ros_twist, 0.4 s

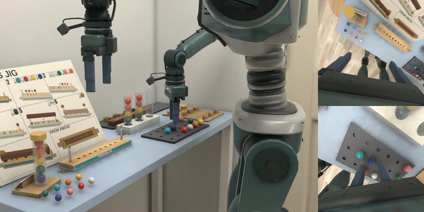R 275 -303 57, 0 1 -100, 39 -92 -1, 35. L 399 122 250, 0 0 -100, 0 -100 0, 110. Base. Camera 48 1101 431, 19 -95 -23, -98 -20 0

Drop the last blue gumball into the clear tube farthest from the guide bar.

right_twist: {linear: {x: 0.002, y: 0.000, z: -0.070}, angular: {x: 0.00, y: 0.00, z: 0.00}}
right_gripper: {position: 0.035}
left_twist: {linear: {x: 0.000, y: 0.000, z: 0.000}, angular: {x: 0.00, y: 0.00, z: 0.00}}
left_gripper: {position: 0.110}
cmd_vel: {linear: {x: 0.000, y: 0.000}, angular: {z: 0.000}}
